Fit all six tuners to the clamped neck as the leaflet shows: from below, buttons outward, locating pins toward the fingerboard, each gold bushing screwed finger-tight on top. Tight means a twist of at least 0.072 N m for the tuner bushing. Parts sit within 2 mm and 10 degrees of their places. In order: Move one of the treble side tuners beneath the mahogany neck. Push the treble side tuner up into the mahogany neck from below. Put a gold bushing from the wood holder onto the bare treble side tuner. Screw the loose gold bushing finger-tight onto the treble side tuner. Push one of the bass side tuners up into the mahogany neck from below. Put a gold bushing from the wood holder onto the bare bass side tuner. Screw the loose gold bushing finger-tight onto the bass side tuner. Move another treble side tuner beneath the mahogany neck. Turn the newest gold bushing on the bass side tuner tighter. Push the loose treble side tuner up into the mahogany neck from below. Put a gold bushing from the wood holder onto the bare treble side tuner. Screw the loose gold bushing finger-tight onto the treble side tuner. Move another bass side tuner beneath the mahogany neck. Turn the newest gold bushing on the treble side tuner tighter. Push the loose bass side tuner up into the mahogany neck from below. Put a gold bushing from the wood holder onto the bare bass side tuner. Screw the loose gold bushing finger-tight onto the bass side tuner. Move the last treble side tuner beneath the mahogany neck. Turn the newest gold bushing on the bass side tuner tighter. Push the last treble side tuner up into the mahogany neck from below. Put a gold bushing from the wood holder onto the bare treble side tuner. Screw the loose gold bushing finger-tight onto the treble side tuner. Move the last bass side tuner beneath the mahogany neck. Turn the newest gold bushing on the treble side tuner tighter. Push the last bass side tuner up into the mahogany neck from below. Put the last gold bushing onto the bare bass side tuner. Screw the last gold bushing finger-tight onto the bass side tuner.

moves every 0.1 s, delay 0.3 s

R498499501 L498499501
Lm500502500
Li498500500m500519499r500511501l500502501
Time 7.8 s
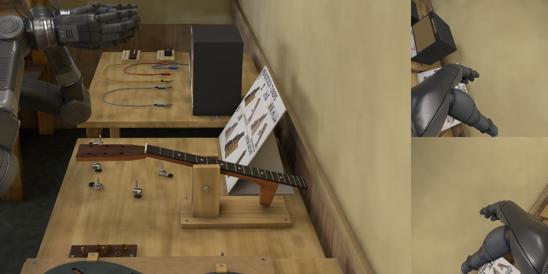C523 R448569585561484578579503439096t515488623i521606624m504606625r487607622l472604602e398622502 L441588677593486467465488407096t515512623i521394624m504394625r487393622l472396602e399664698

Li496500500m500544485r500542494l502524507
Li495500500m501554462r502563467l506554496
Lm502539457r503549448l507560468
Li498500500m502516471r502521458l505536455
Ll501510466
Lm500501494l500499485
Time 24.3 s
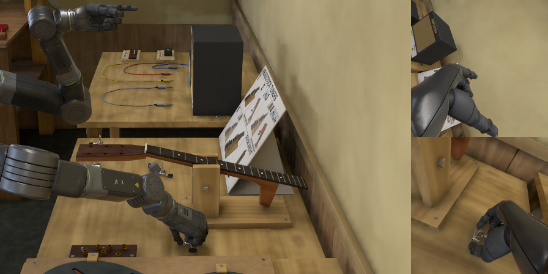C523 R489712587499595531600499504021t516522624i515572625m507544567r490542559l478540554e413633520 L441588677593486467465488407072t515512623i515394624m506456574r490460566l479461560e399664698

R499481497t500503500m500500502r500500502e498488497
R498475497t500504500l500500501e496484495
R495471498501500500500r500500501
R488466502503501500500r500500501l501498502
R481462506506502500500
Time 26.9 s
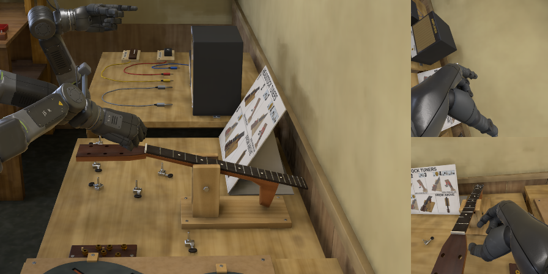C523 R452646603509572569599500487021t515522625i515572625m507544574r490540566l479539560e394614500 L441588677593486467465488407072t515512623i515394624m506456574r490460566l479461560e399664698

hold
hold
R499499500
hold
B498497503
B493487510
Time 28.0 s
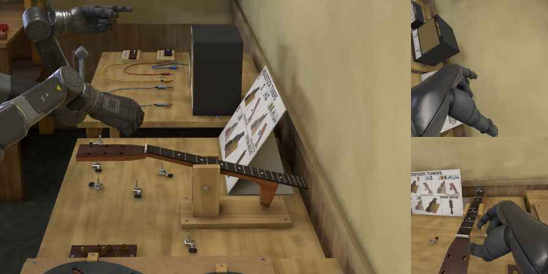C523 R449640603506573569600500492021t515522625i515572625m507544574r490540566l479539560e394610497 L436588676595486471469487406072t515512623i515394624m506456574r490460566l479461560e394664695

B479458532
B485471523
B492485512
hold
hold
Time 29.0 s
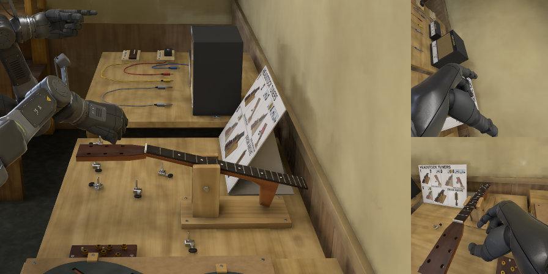C523 R441640591496572569600500506021t515522625i515572625m507544574r490540566l479539560e402610478 L418588661598486484482488402072t515512623i515394624m506456574r490460566l479461560e372664674

hold
hold
hold
hold
R499503500e505515500 L499503500e506509486
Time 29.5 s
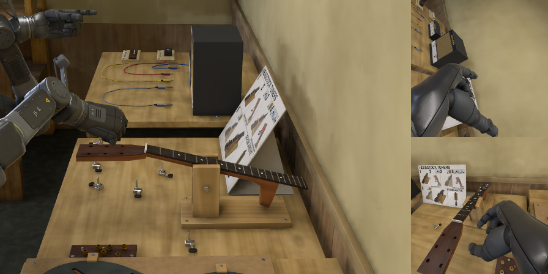C523 R441640590496572569600500506021t515522625i515572625m507544574r490540566l479539560e402610478 L418588660598486484482488402072t515512623i515394624m506456574r490460566l479461560e372664673

R500511501e512538501 L500511501e516523465
R501522501500500501500e517559503 L502521501e523535450
R501529500e518567504 L502528500500500501500e524539445
R501530500e516566505 L502530500e519537446
R499526501e514558506 L499527500e516531452
R497522501e513551507 L497522501e515524459
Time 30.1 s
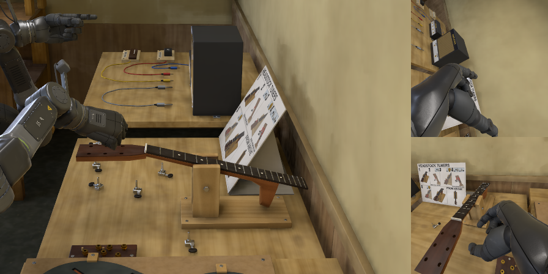C523 R441646590496572569600501505021t515522625i515572625m507544574r490540566l479539560e407629478 L418594660598486484482488402072t515512623i515394624m506456574r490460566l479461560e379675658

R497518501e513548508 L495517501e516516459
R497513501e514546511 L495512500500499499500e518508458
R497504500500500499500e513538512 L496505499e515499460
Re508520509 L497499500500500499500e508496475
hold
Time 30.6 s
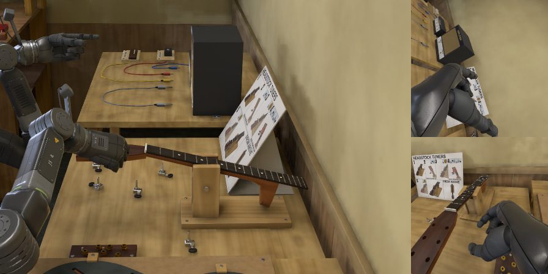C523 R441658590496572569600501505021t515522625i515572625m507544574r490540566l479539560e414655482 L418606660598487484482488402072t515512623i515394624m506456574r490460566l479461560e387686636

hold
hold
hold
hold
hold
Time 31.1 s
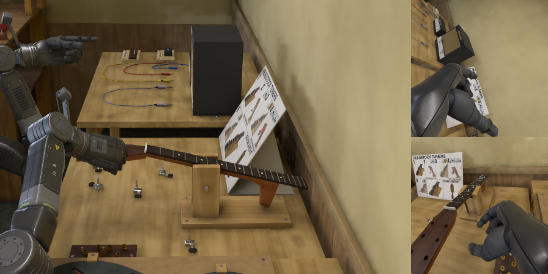C523 R441658589497572569600500505021t515522625i515572625m507544574r490540566l479539560e416660484 L417606660598486484482488402072t515512623i515394624m506456574r490460566l479461560e390684630

hold
hold
hold
L498499501
L497498501
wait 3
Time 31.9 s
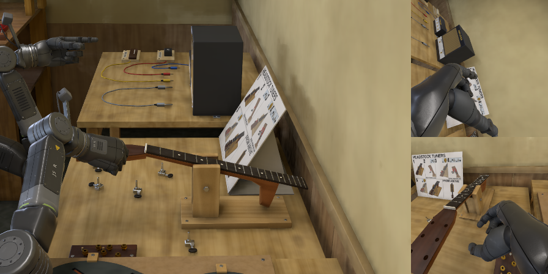C523 R441659589496572569600500505021t515522625i515572625m507544574r490540566l479539560e415660484 L418607660598486484482488402072t515512623i515394624m506456574r490460566l479461560e390684630

R498507501 L500504507500499501500t500497501i500502501e499505512
R498516501 L501510513501498504500t500492502i500508502e497510527
R498526501 L502521524502498508500t500489501i500512501e492517548
R499529502 L503528532503497511500t500488500i500511500e485521562
R498529501 L502539542504496514500t500490500i500507499e474527575
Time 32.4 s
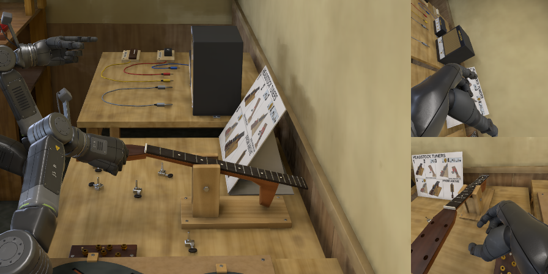C523 R441659589496572569600500505021t515522625i515572625m507544574r490540566l479539560e415661484 L417606661598486484482488402071t515512623i515395624m506456574r490460566l479461560e390684631

R498523501 L502544546504495516500t500489500i500508500e462528579
R499512500500500500500 L498548548503495517500t500488500i500512500e452528572
R499504501 L495550546503495517500t500489500i500511500e452528551
L491552543503495517500t500490500i500510500e456530529
L490554542503495517500t500491500i500505500e458531516
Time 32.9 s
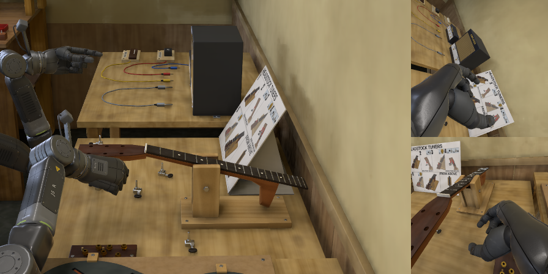C523 R441673590496572569600500505021t515522625i515572625m507544574r490540566l479539560e413667481 L419623677599506490491490401045t515494625i515412626m506456574r490460566l479461560e380695661

L487554541502495516500t500498500i500505500e456530511
L485555540502495515500t500497500
L484555539501495514500t500498499i500505499r500500499
L485554539501495514500t500491498i500510498m500500498r500500498l500500498
L486555539501495514500t500499500i499500500m500500501r500500499l500501500
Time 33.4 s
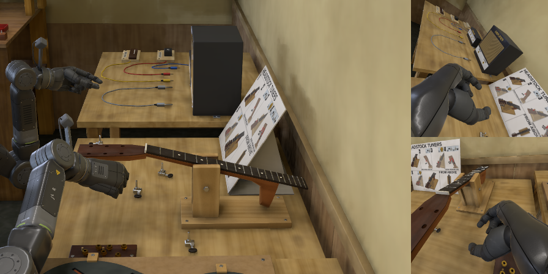C523 R441674590496572569600500506021t515522625i515572625m507544574r490540566l479539560e412667481 L415649698594534499501494400023t515480625i515426626m506456574r490460566l479461560e358710677

L486555540501495514500m500500501r500500501l500500501e458516501
L487554540501495514500r500500501l500500501e462512502
L488554540500494514500i500499500e468508502
L491548537500495513500
L493542532500495511500
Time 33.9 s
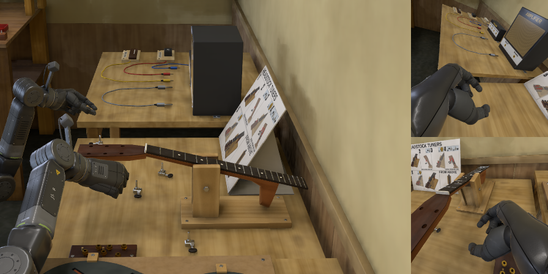C523 R441674590496572569600500506021t515522625i515572625m507544574r490540566l479539560e412667481 L408677718583555506510496401018t515476624i515430625m506457574r490460566l479461559e337721677

R499499499 L494530524501497508500
L496519515500498505500
L498508508
L499502502500499501500
hold
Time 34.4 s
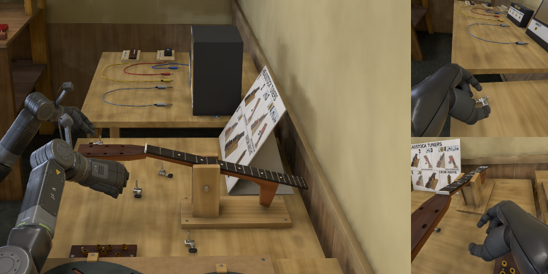C523 R441674590496572569600500506021t515522625i515572625m507544574r490540566l479539560e412667481 L403701735570570512518499402020t515477624i515429625m506457575r490460566l479461560e325724678

hold
hold
hold
hold
L500498499
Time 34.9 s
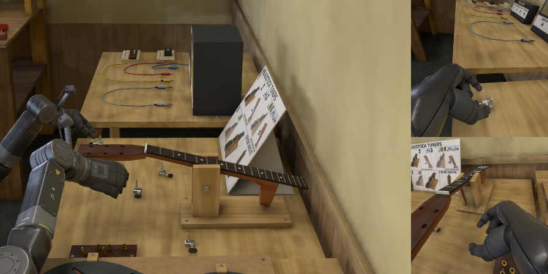C523 R441674590496572569600500506021t515522625i515572625m507544574r490540566l479539560e412667481 L403703737568572513519500402020t515477624i515429625m506457575r490460566l479461560e325724678

L501498498
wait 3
L500501500
L502504500
L504508500
L505510500
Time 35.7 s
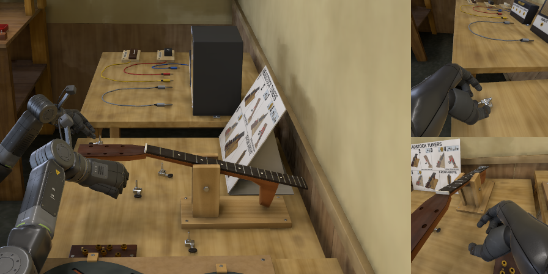C523 R441674590496572569600500506021t515522625i515572625m507544574r490540566l479539560e412667481 L403703737568572513519500402020t515477624i515429625m506457574r490460566l479461560e325724678

L506510501
L506511501
L506511501
L506511501501500500500
L505509501
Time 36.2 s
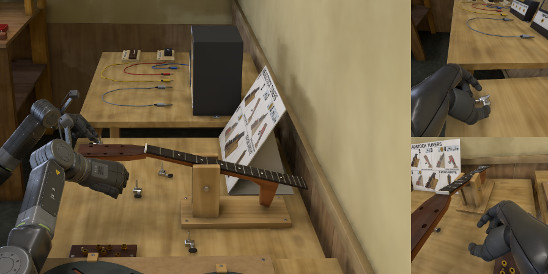C523 R441674590496572569600500506021t515522625i515572625m507544574r490540566l479539560e412667481 L406707737568572513519499402020t515477624i515429625m506457574r490460566l479461560e325724676

L504506500t500497500i500502500
Lt500494500i500505500
hold
L499500500t499495500i500505500
Lt499495500i500505500
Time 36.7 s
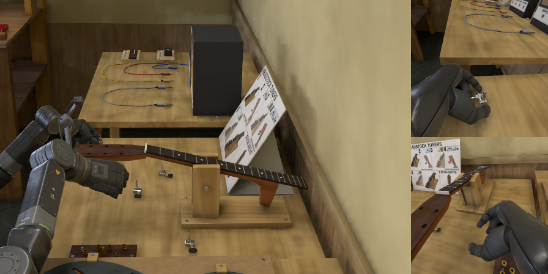C523 R441674590496572569600500506021t515522625i515572625m507544574r490540566l479539560e412667481 L409712738568572513519500402016t516475625i515431625m506457574r490460566l479461560e326726674

Lt499495500i500505500
Lt499495499i500505499m500500499
Lt500489496i502511496m500500497r500500497l500500498
Lt501482494i503518494l501500497
Lt501481494i503517494m500500497r500500497
Lt500483495i502515495m500500497r500500497l501499497
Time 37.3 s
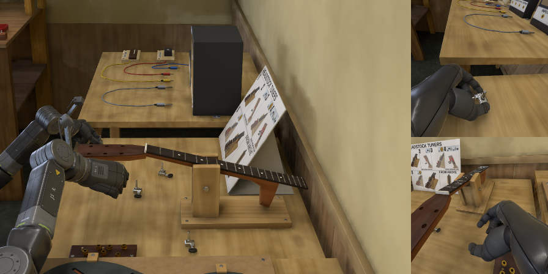C523 R441674590496572569600500506021t515522625i515572625m507544574r490540566l479539560e412667481 L408712738568572513519500402011t516471625i515435626m506457574r490460566l479461560e326726674

Lt500482494i502516494m500500497r500500497
Lt500484495i502515495m500500497r500500497l500500498
Lt500482494i503516495m500500497r500500497l500500498
Lt500481494i503517495m500500497l500500498
Lm500500497r500499498l500499498
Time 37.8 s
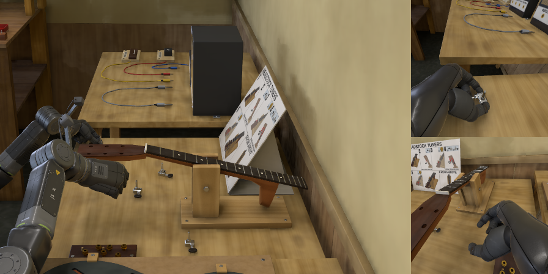C523 R441674590496572569600500506021t515522625i515572625m507544574r490540566l479539560e412667481 L409712738568572513519500402009t516471624i515436625m507456569r490460561l479460555e326726674

Lt500483495i502516495m500500497r500499498l500499498
Lt500482494i502518494m500499498
Lm500499498r500499499l500499499
L499497499
L499494496500502500500r499499499
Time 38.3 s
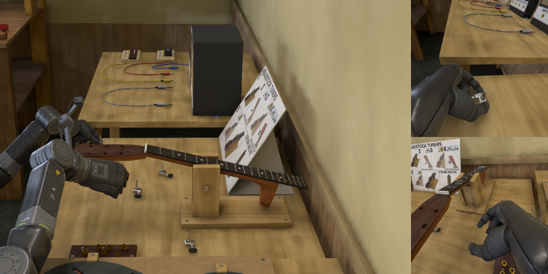C523 R441674590496572569600500506021t515522625i515572625m507544574r490540566l479539560e412667481 L409712738568572513519500402009t516470624i515436625m507456564r490459557l478459552e326726674

L500487488500507500500t501484495i503515495r499499499e497497507
L501481477500512501500t501490497i502510497r500499499e494496509
L503477462500519501500t500492498i501508498r500498499e493495510
L505475451500525502500
L506474442500531502500t501490497i501510497
L507475437500533502500t501488497i502512497
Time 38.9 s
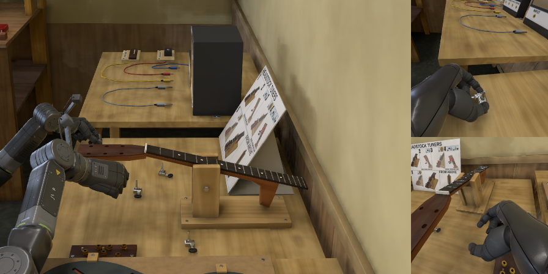C523 R441674590496572569600500506021t515522625i515572625m507544574r490540566l479539560e412667481 L409708733569572508511500401010t516470624i516436625m507455563r490458556l478458551e324725676

L507476435500534502500t501486496i502514496
L508477433500534501500t502484495i503516495
L508479432500535501500t502482495i503517494
L509483431500534500500i503518494
L509488431500535500500
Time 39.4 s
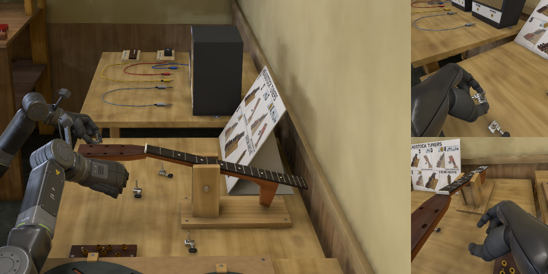C523 R441674590496572569600500506021t515522625i515572625m507544574r490540566l479539560e412667481 L412697702560575473459500409010t515470624i515436625m507455562r490457555l478458551e325722681

L509495431499535499500t502482494
L508504432498535499500
L508513431498535499500
L507521434497534499500
L506528436497534499500
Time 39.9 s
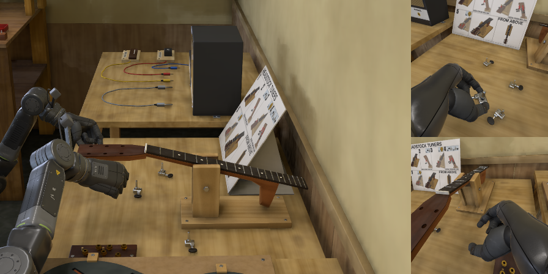C523 R441674590496572569600500506021t515522625i515572625m507544574r490540566l479539560e412667481 L416691671539576447419500441009t516470624i515436625m507455562r490457555l478458551e332720682

L504530444497530499500
L503529453497525500500
L502523465498518500500
L502516478499512500500e504504487
L501507489499506499500e503503492
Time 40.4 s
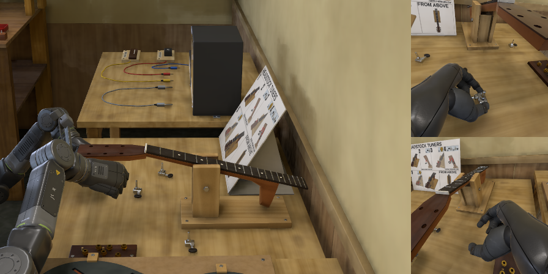C523 R441674590496572569600500506021t515522625i515572625m507544574r490540566l479539560e412667481 L418702639505573432400500493009t516470624i515436625m507455562r490457555l478458551e336723674

Lt501487496i501513496e501501496
Lt501492498i501508498
hold
L499499500
hold
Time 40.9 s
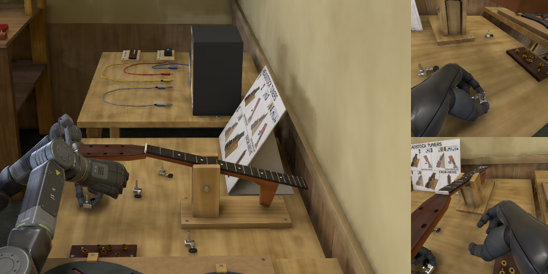C523 R441674590496572569600500506021t515522625i515572625m507544574r490540566l479539560e412667481 L419709629491572431401500512010t516470624i515436625m507455562r490457555l478458551e338725670

L499499500
L499500500
L499502500501501499500
L499504500
L499506500502502499500
L499505500502502499500
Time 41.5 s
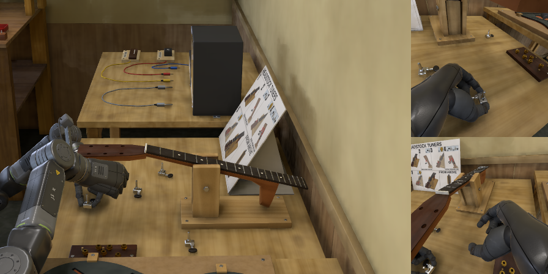C523 R441674590496572569600500506021t515522625i515572625m507544574r490540566l479539560e412667481 L419709629492572431401500512010t516471624i515435625m507455562r490457555l478458551e338725669

L499503500
L499501500
L499500500500500499500t501494499i501506499
Lt500498500i500502500
Lt500501500i500499500
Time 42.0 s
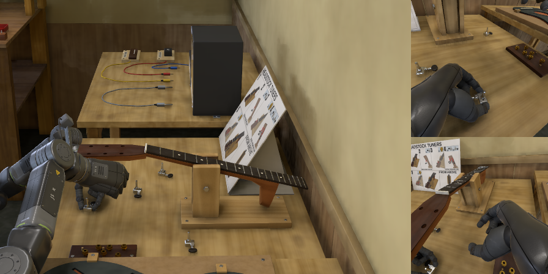C523 R441674590496572569600500506021t515522625i515572625m507544574r490540566l479539560e412667481 L419712629491574433401501515010t516471624i515435625m507455562r490457555l478458551e337725670

hold
Lt499502500i500498500
Lt499503500i500498500
Lt499506500i500495500m500500502r500501501l500501501
Lt498507500i500494500m500501506r500501502l500500503
Lt498507500i500496500m500502507r500502506l500501503
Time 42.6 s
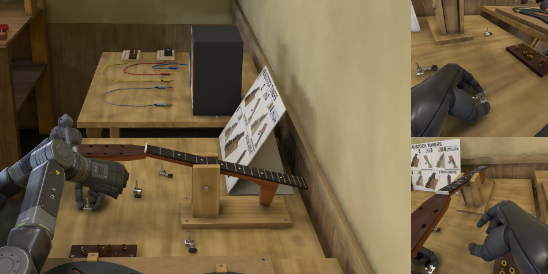C523 R441674590496572569600500506021t515522625i515572625m507544574r490540566l479539560e412667481 L419712629492574433401502515013t517472624i515433626m507455562r490457555l478458551e337725670

L499497501i500499500m500501507r500501504l501502506
L499494503t497504500m500500505r500501506
L500489505i500501500m499499504r500501505l500500503
L500484507t500499500r500501503l500500502
L501480509499499500500t501498500r500500502
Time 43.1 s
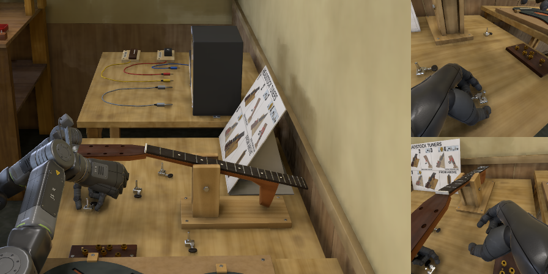C523 R441674590496572569600500506021t515522625i515572625m507544574r490540566l479539560e412667481 L419712629492574433401502515022t515480624i515428626m507457571r490459561l478461556e337725670

L501478511498498500500m500500501r500500501
L502478513495495501500
L502478513491491501500t500498500i500504500
L503479513486485501500t500495500i500505500
L504481513482480500500
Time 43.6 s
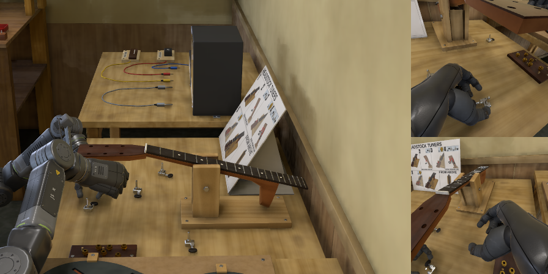C523 R441674590496572569600500506021t515522625i515572625m507544574r490540566l479539560e412667481 L420703634493572431401502512021t515479624i515428626m506457574r490460566l478461559e341722673

L505483513479477499500i500504499e486517477
L505484513478477497500t501493499i501509498m500500498r500500498l501500499e485518470
L504484512479476495500t500499500i499500500m501500500r500500501l501500500e480516474
L504484512479476494500m500500501r500500501e475513479
L504484511479476492500m500500501l500500501e470512485
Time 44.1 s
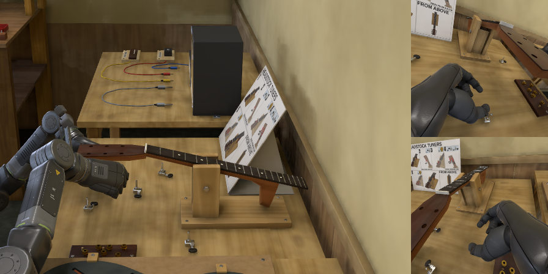C523 R441674590496572569600500506021t515522625i515572625m507544574r490540566l479539560e412667481 L423694639516552416402502483013t515474624i516434625m506457574r490460566l478461559e337725669

L505484511479476490500i500498500e470510487
L505484510481475488500t500501500e471509485
L504483509482476487500e477508477
L504485507485478487500e485508471
L503487506487481488500e491507468
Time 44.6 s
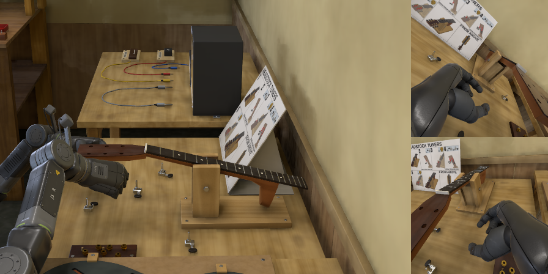C523 R441674590496572569600500506021t515522625i515572625m507544574r490540566l479539560e412667481 L427685645554517418417501445013t515473624i515433625m506457574r490460566l479461560e326732659

L503491504491486491500e496505471
L501493503494491494500e499503478
L500496501497495497500e500501488
Le500501495
hold
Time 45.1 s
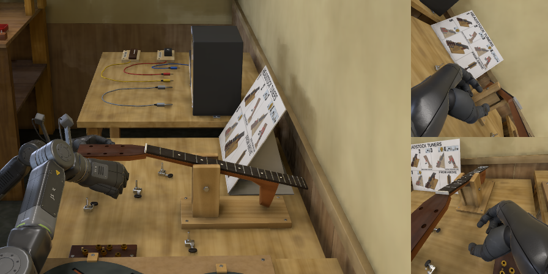C523 R441674590496572569600500506021t515522625i515572625m507544574r490540566l479539560e412667481 L430678649578489438438500422014t515474624i515433625m506457574r490460566l479461560e319735647

hold
L499499501
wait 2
L499499501500500499500
hold
L499499501
L499499501
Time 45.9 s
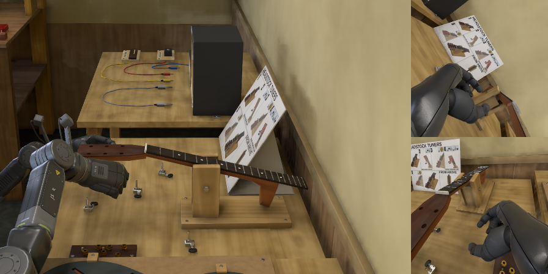C523 R441674590496572569600500506021t515522625i515572625m507544574r490540566l479539560e412667481 L430677649579487441440500420014t515474624i515433625m506457574r490460566l479461560e319735644

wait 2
R494498503500500503500
R488497506500500507500
R478496511498500513500
R470496515496502519500
R462497519493505523500
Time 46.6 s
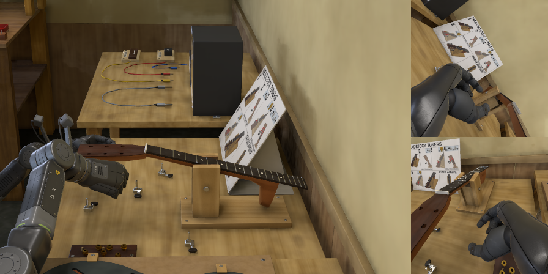C523 R440674590495572569600501505021t515522625i515572625m507544574r490540566l479539560e412667481 L430677649579486441440500420014t515474624i515433625m506457574r490460566l479461560e318735644

R458500522491509524500
R458507526489513520500
R463514528489518513500
R471523530491521504500e518490565
R480530531494522495500e512488561
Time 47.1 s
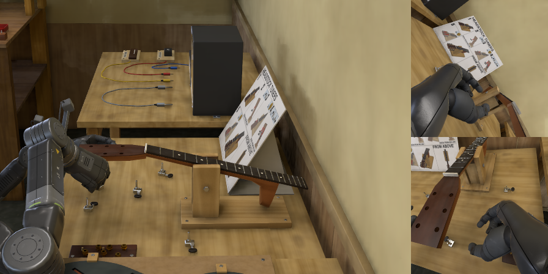C523 R425673597477573565595532498021t515522625i515572625m507544574r490540566l479539560e421664495 L430677649579486441440500420014t515474624i515433625m506457574r490460566l479461560e318735644

R489536531499518486500e507490553
R496538529502511480500e503499545
R502537524504500478500e500515528
R506534521505491478500e498522512
R508528516504485481500
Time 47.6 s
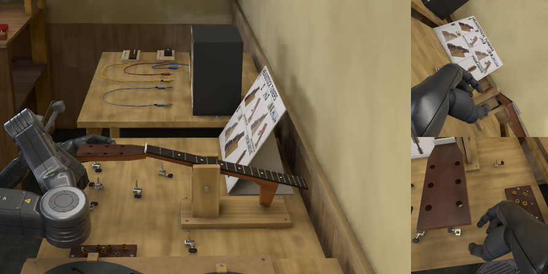C523 R413685611495579561587533464021t515522625i515572625m507544574r490540566l479539560e429658525 L430677650579486441440500420014t515474624i515433625m506457574r490460566l479461560e318735644

R508522512503483484500
R506514506502485490500
R504508503501489494500
R502503501500494498500
hold
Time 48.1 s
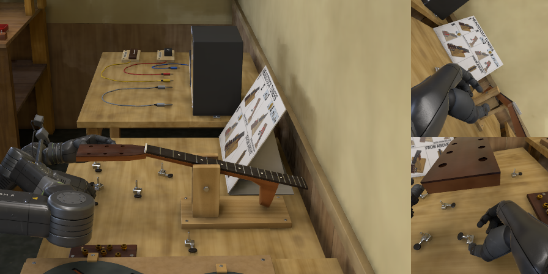C523 R417701621512573567597505478021t515522625i515572625m507544574r490540566l479539560e428665530 L430677650579486441440500420014t515474624i515433625m506457574r490460566l479461560e319736644

R500500499500499500500
R500499499
hold
R499500501
R499502502
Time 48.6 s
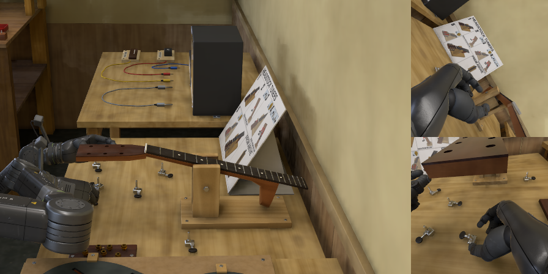C523 R418703622508572569599500488021t515522625i515572625m507544574r490540566l479539560e428666526 L430677650579486441440500420014t515474624i515433625m506457574r490460566l479461560e318736644

R500505503
R500508504e499504505
R500510505500501500500e500504506
R500510505
R500510505
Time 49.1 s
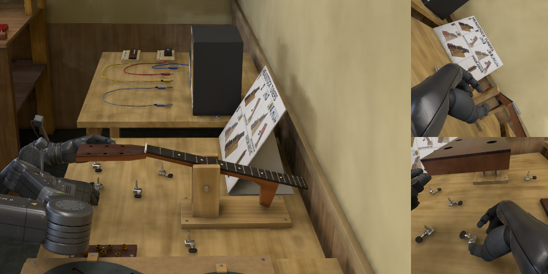C523 R418705623508572569599500488021t515522625i515572625m507544574r490540566l479539560e428667527 L430677650579486441440500420014t515474624i515433625m506457574r490460566l479461560e319735644

R500510505e497513504
R500509505e497516503
R500507504e496516502
R500505502e497512501
hold
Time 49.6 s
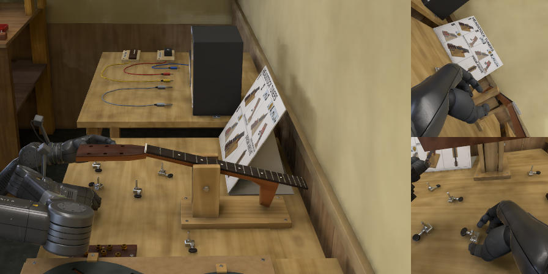C523 R418710626509572569599500487021t515522625i515572625m507544574r490540566l479539560e428670529 L430677650579486441440500420014t515474624i515433625m506457574r490460566l479461560e318735644

hold
hold
Rt499506500i499495500
hold
Rt499506500i500494500
Rt499506500i500494500
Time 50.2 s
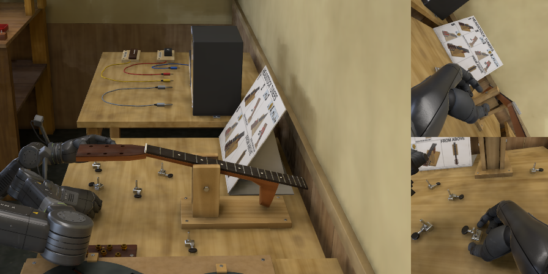C523 R418712627509572569599500487021t516522625i515572625m507544574r490540566l479539560e427674529 L430677650579486441440500420014t515474624i515433625m506457574r490460566l479461560e319736644

Rt499506500i500494500
R499500500t499502499i500498499
Rt500506498i501492498r500500499l500500499
Rt500512496i502487496m500500497r500500497l500500497
Rt501516495i503484495l501500497
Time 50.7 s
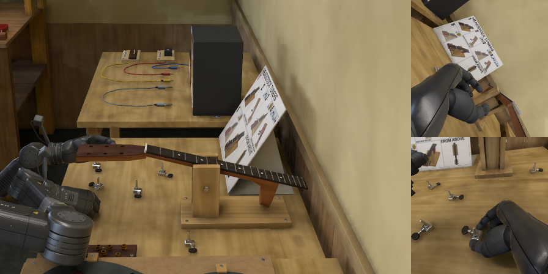C523 R418712627509572569599500487011t516529625i515566626m507544574r490540566l479539560e427674529 L430677650579486441440500420014t515474624i515433625m506457574r490460566l479461560e319736644

Rm500500497r500500497
Rt500513496i502487496m500500497r500500497l501501497
R499499500501501500500t499508498i500492498m500500497r500500497
Rt499507498i500493498m500500497r500500497l500500498
R499499500500500500500m500500497r500501497l500500498
Rm500500497
